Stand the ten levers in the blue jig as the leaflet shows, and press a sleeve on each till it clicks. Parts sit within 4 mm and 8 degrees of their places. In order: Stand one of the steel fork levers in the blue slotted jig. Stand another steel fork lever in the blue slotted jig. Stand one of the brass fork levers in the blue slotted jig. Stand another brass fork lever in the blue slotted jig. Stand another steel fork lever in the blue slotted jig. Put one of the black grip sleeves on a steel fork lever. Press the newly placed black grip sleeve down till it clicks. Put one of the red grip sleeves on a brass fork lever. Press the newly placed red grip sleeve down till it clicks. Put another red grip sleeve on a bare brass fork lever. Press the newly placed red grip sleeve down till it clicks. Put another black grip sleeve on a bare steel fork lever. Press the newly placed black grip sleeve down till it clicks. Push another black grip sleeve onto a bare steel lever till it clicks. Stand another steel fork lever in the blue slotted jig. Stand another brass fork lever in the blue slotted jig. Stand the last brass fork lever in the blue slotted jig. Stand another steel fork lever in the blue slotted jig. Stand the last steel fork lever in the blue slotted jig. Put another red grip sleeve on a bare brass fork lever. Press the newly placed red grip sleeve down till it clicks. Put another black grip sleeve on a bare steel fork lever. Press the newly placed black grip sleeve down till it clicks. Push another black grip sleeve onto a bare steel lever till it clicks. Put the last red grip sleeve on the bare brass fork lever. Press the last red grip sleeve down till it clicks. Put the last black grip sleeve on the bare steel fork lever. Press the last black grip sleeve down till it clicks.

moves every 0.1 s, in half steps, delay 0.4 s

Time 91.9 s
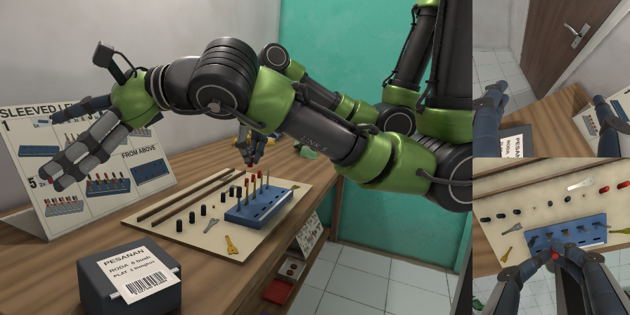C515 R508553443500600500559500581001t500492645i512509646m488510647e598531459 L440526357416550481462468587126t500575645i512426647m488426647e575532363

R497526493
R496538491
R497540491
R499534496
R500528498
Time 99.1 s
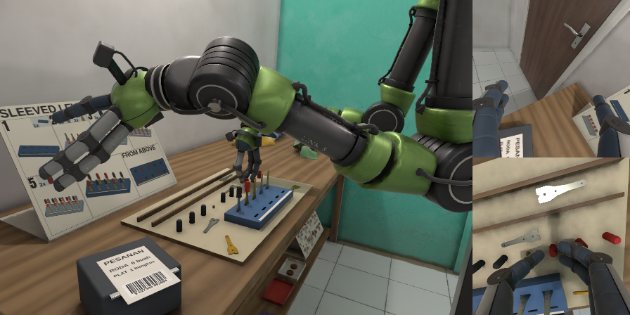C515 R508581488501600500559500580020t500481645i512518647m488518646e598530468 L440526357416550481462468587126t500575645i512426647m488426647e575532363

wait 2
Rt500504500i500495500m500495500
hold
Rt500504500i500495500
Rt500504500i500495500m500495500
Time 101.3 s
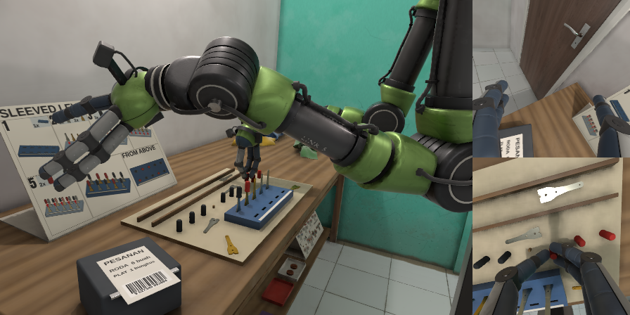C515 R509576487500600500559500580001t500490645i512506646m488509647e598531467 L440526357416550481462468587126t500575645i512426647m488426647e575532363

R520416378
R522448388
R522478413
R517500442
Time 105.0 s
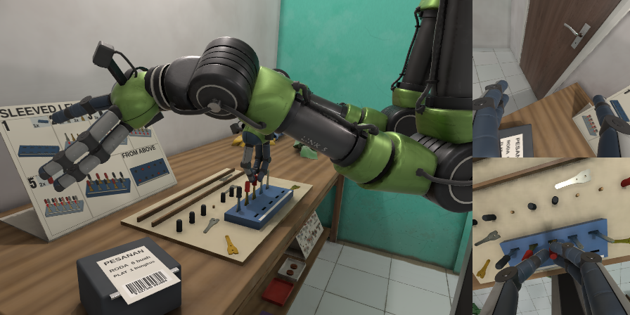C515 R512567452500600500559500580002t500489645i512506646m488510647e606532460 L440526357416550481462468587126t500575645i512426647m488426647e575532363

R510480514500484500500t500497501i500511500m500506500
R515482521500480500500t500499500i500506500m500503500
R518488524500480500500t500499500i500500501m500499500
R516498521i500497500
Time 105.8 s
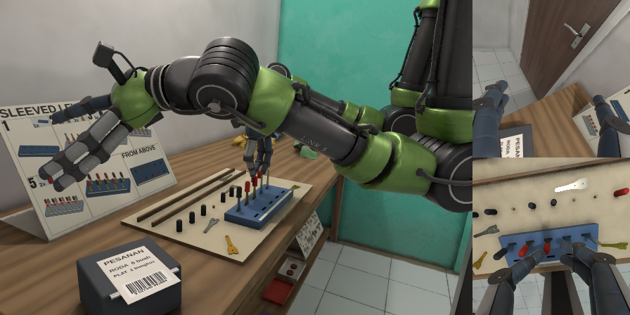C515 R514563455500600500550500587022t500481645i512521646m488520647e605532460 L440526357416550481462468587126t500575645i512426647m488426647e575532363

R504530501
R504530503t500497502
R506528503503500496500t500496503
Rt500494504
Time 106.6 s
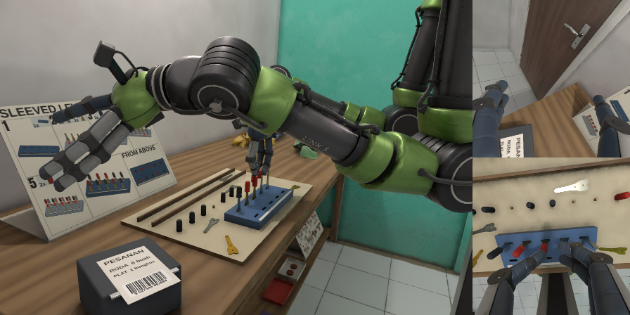C515 R514565456498600499547502588016t500485643i512518647m488518647e606532461 L440526357416550481462468586126t500575645i512426647m488426647e575532363

R506494503t500490505
R504478503
R500464502t500493503
R494462499502502498500t500497501
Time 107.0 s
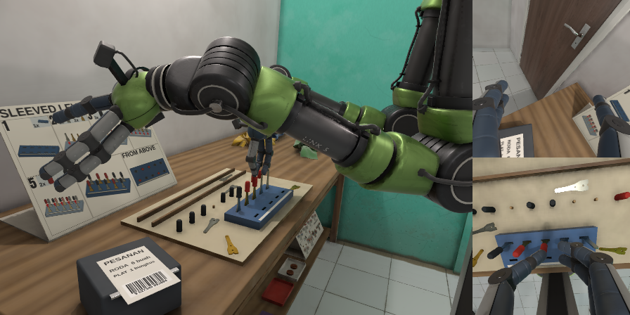C515 R514565456498600498547502588017t500484644i512518647m488518647e606532461 L440526357416550481462468586126t500575645i512426647m488426647e575532363

R490468498t500504498
R476488498500504500500t500506497
R451506499500508500500
R421526498500512500500
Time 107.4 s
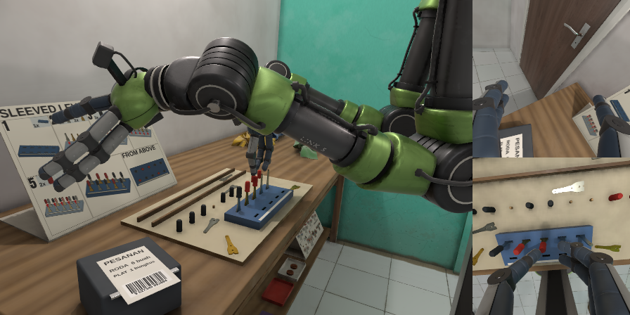C515 R514561457500600500547500588027t500475649i512518647m488518647e605532461 L440526357416550481462468587126t500575645i512426647m488426647e574533363

R391542498500518500500
R393546497500518500500
R421540498500514502500
R458532498
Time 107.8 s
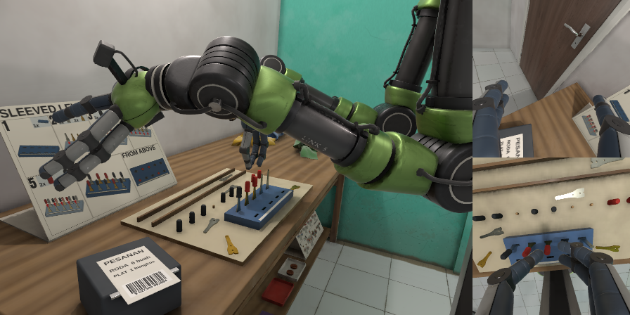C515 R509560456500600500550500587021t500480646i512518647m488518647e600531461 L440526357416550481462468587126t500575645i512426647m488426647e575532363

R482528499502506502500
R494528499
R498528500
R500524500
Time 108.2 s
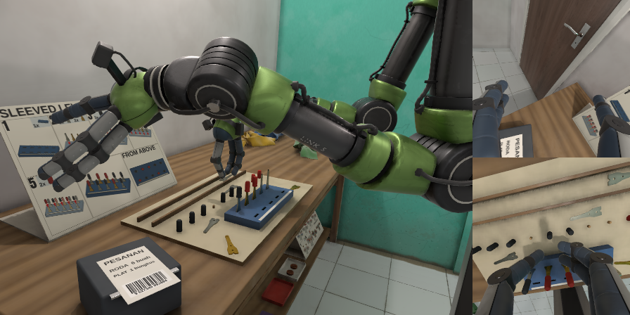C515 R493567456501600500558500582021t500480646i512518647m488518647e588528462 L440526357416550481462468587126t500575645i512426647m488426647e575532363

hold
R502506500
hold
hold
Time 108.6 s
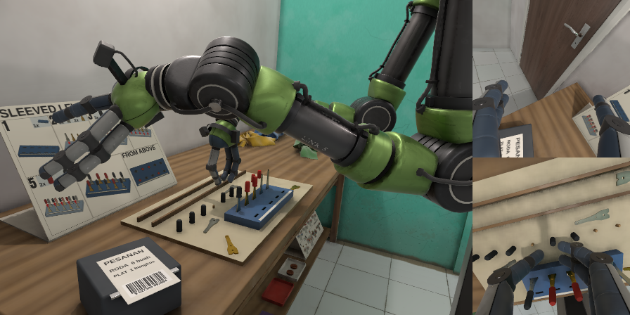C515 R491571456501600500559499581021t500480646i512518647m488518647e587528462 L440526357416550481462468587126t500575645i512426647m488426647e575532363

hold
R504514501
R504528503
R504538503500500502500
R502538502
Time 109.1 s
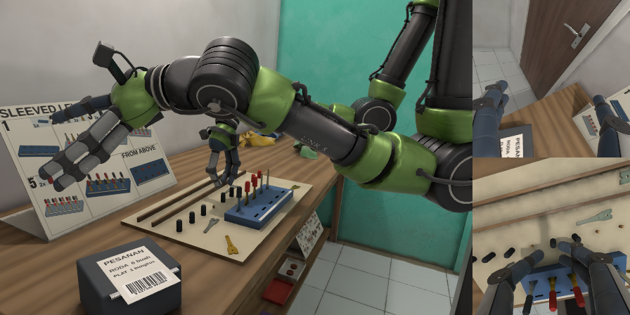C515 R491573456500600500559499581021t500480646i512518647m488518647e587528462 L440526357416550481462468587126t500575645i512426647m488426647e575532363

R504532501
R502524500
R502516500
hold
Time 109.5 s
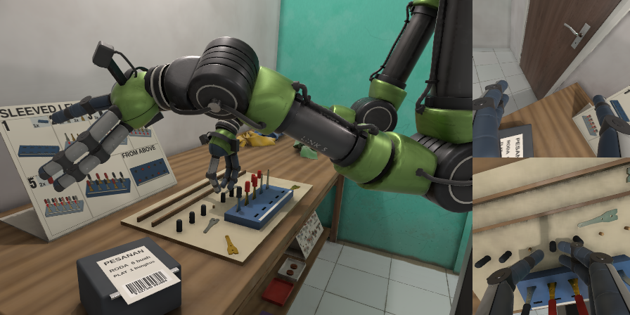C515 R491577456500600500559500581021t500480646i512518647m488518647e588528462 L440526357416550481462468587126t500575645i512426647m488426647e575532363

R502504500
hold
hold
hold
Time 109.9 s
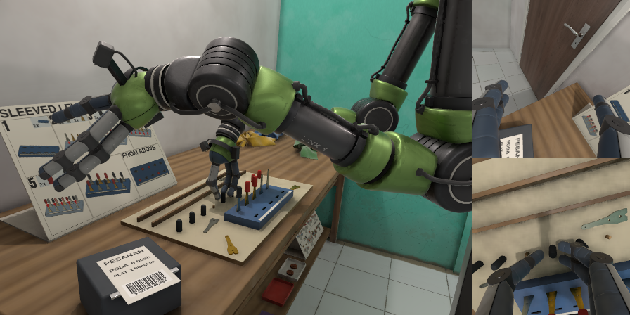C515 R492581456500600500559500581021t500480646i512518647m488518647e588528462 L440526357416550481462468587126t500575645i512426647m488426647e575532363

Rt500505500i500496500m500496500
Rt500506500i500495500m500495500
Rt500506500i500495500m500495500
Rt500506500i500495500m500495500
Rt500506500i500495500m500495500
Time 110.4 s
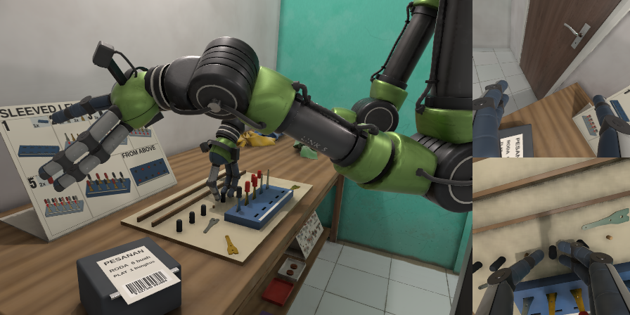C515 R492582456500600500559500581021t500481646i512518647m488518647e588528462 L440526357416550481462468587126t500575645i512426647m488426647e575532363

Rt500506500i500495500m500495500
Rt500501500i500495500m500495500
Rt500504498i500498499m500498499
Rt500507497i500497498m500496498
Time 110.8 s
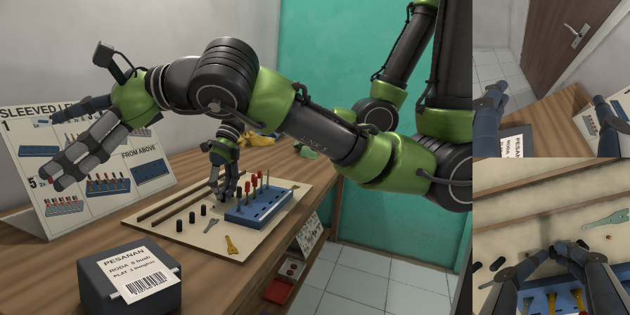C515 R492582456500600500559500581007t500488646i512512647m488512647e588528462 L440526357416550481462468587126t500575645i512426647m488426647e575532363

Rt500507497
R502498500t500507498i500497499m500494498
R502492500t500506498
R502486500m500493497
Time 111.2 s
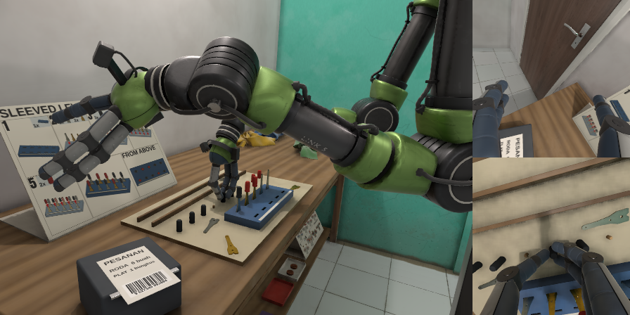C515 R492582456500600500559500581002t500490646i512509647m488510647e588528462 L440526357416550481462468587126t500575645i512426647m488426647e575532363

R502476500
R504462501
R516438503
R531412508
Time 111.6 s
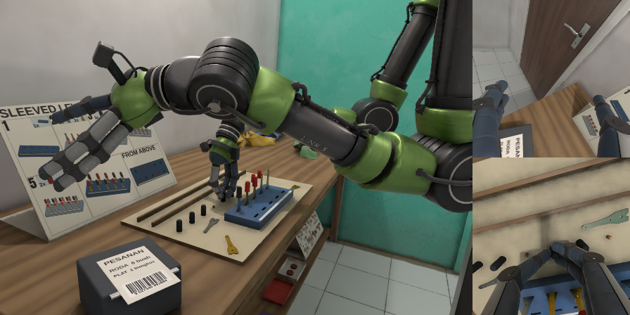C515 R492581456500600500559500581001t500492646i512509646m488511647e588528462 L440526357416550481462468587126t500575645i512426647m488426647e575532363

R552390514
R574378519
R593386523498500498500
R603402525
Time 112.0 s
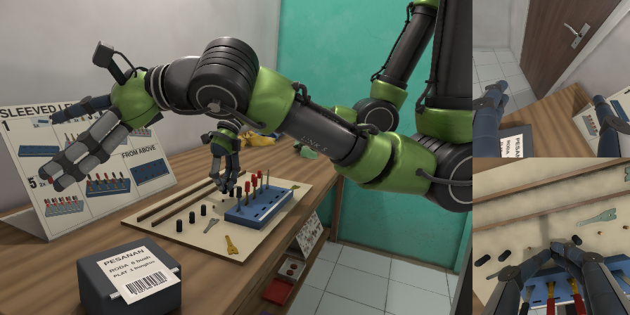C515 R493574456499600500559500581000t500492646i512509646m488511647e589528462 L440526357416550481462468587126t500575645i512426647m488426647e575532363

R599436526
R585468524
R560494517
R537506509
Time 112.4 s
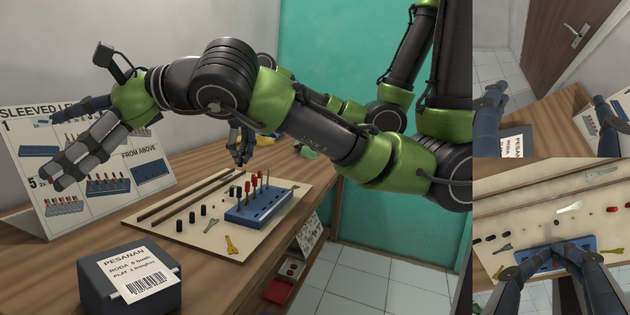C515 R504556459499600500559501581000t500492646i512509646m488511647e594530462 L440526357416550481462468587126t500575645i512426647m488426647e575532363

R519512506
R512514502
R506514501
R504512501
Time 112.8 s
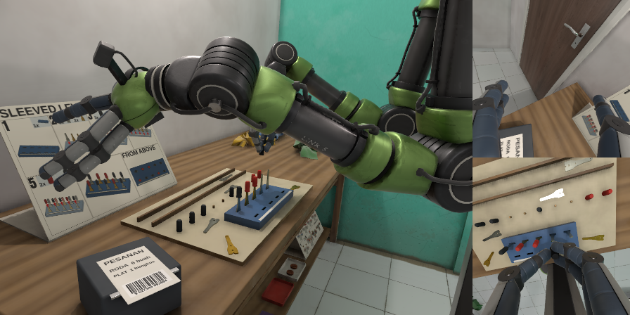C515 R517550463499600499559501581000t500492646i512509646m488511647e603532462 L440526357416550481462468587126t500575645i512426647m488426647e575532363

hold
hold
hold
hold
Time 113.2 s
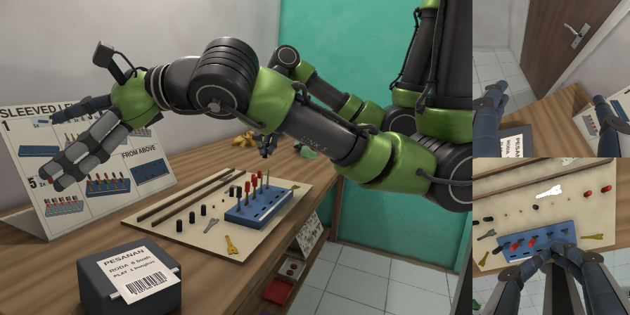C515 R519552463500600500559500581000t500492646i512509646m488511647e606532461 L440526357416550481462468587126t500575645i512426647m488426647e575532363

R499512496
R496526491
R496538489
R496540491
R497536493
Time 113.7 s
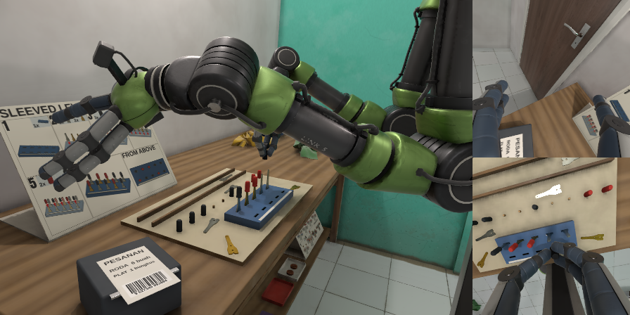C515 R519553463500600500559500581000t500492646i512509646m488511647e606532461 L440526357416550481462468587126t500575645i512426647m488426647e575532363

R499528496
R502522498
R502518500
R502518500
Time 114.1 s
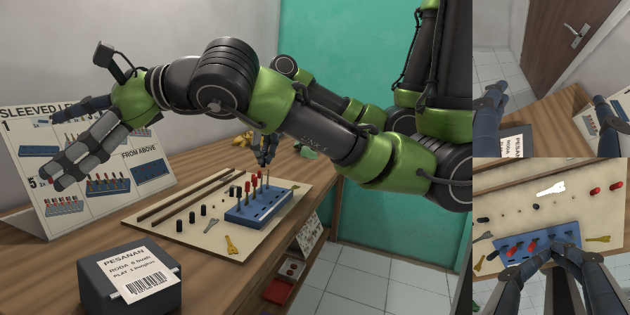C515 R518559462500600500559500581000t500492646i512509646m488511647e607532461 L440526357416550481462468587126t500575645i512426647m488426647e575532363

R502520500
R502520500
R502520500
R502514498
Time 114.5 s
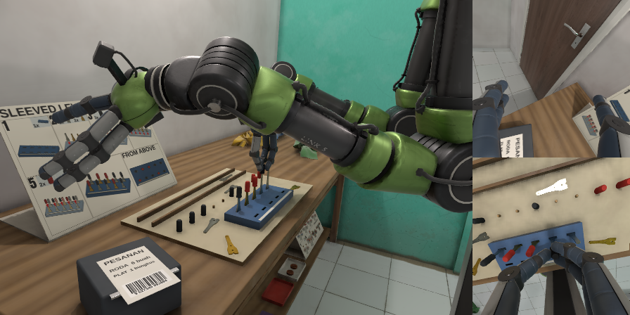C515 R517563462500600500559500581000t500492646i512509646m488511647e609532461 L440526357416550481462468587126t500575645i512426647m488426647e575532363

R502508498
hold
hold
hold
